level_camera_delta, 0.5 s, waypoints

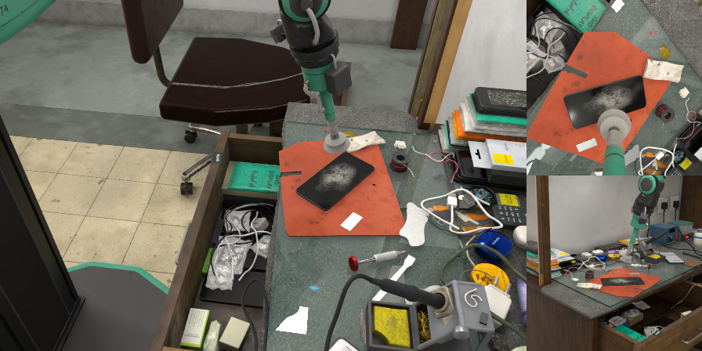R 127 506 633, 27 96 4, 75 -24 62, 40. Camera 593, 1 67 74, 100 -1 0

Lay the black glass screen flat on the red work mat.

R497493500500500496500
